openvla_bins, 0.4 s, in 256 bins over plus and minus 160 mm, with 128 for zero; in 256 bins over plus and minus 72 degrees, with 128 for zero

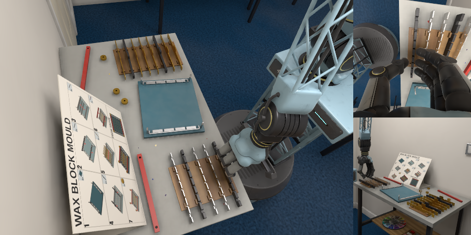R 189 148 777, -19 52 83, -93 19 -32, 15, tips 0 -20 176, 30 18 178, 0 18 178, -30 18 178. Camera 1610, 11 -50 -86

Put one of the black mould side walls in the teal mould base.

128 135 131 128 128 130 24 128 128 128 128 128 128 128 128 128 128 128 128
